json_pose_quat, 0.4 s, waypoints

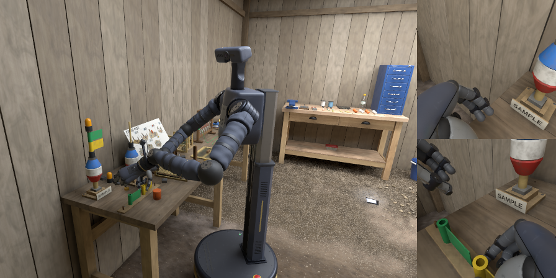R 543 70 799, 0 63 -77, 100 0 0, 8, tips 15 30 124, 15 61 126, 6 44 74, -10 40 66, -22 39 60. L 618 154 893, 31 -56 -77, -87 -49 0, 41, tips 15 -19 125, 23 -75 126, 6 -75 125, -10 -40 66, -21 -39 59. Base. Camera 376 1264 1428, -14 -95 -29, -99 14 2
{"right": {"position": [0.543, 0.070, 0.799], "rotation": [0.237, -0.666, -0.666, -0.238], "gripper": 0.008, "thumb": [0.015, 0.030, 0.124], "index": [0.015, 0.061, 0.126], "middle": [0.006, 0.044, 0.074], "ring": [-0.010, 0.040, 0.066], "little": [-0.022, 0.039, 0.060]}, "left": {"position": [0.618, 0.154, 0.893], "rotation": [0.173, 0.813, -0.472, 0.293], "gripper": 0.041, "thumb": [0.015, -0.019, 0.125], "index": [0.023, -0.075, 0.126], "middle": [0.006, -0.075, 0.125], "ring": [-0.010, -0.040, 0.066], "little": [-0.021, -0.039, 0.059]}, "base": [0.000, 0.000, 0.000]}

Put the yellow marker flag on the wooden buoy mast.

{"right": {"position": [0.543, 0.070, 0.806], "gripper": 0.000, "thumb": [0.017, 0.050, 0.118], "index": [0.019, 0.041, 0.118], "middle": [0.006, 0.044, 0.071], "ring": [-0.010, 0.040, 0.063], "little": [-0.021, 0.040, 0.058]}, "left": {"middle": [0.006, -0.075, 0.126]}}
